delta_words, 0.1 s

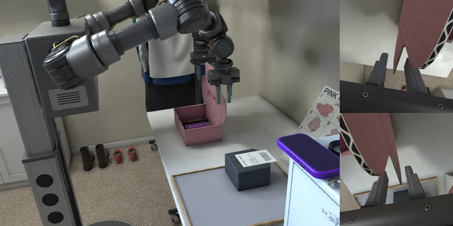R 170 471 1125, -1 100 -1, 99 1 16, 30. L 121 471 1419, -1 100 0, -99 -1 -17, 30. Base. Camera 1491, -3 41 91, 100 8 0

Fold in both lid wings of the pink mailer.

R left 1 away 1 tipaway 0 L left 1 down 1 away 1 tipaway 0 B500500500
